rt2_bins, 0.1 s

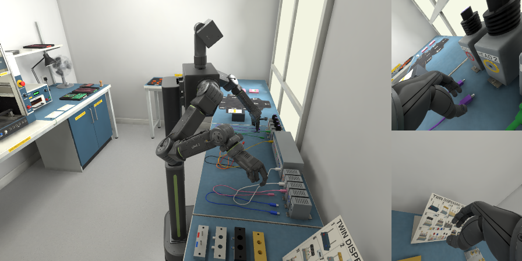R 183 -600 1161, 25 -17 -95, 60 -75 29, 25, tips 12 20 105, 20 58 105, 5 58 105, -8 33 55, -18 32 50. L 548 396 830, 8 -3 -100, -35 -94 0, 25, tips 13 -21 105, 20 -59 106, 5 -59 105, -8 -33 55, -18 -32 50. Base. Camera -83 -1223 1698, 8 88 -46, 100 -9 -1

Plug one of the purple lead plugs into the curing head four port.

0 128 128 128 128 128 128 176 128 128 128 128 128 128 128 128 128 128 128 128 128 128 128 128 128 125 128 128 128 176 128 128 128 128 128 128 128 128 128 128 128 128 128 128 128 128 128 128
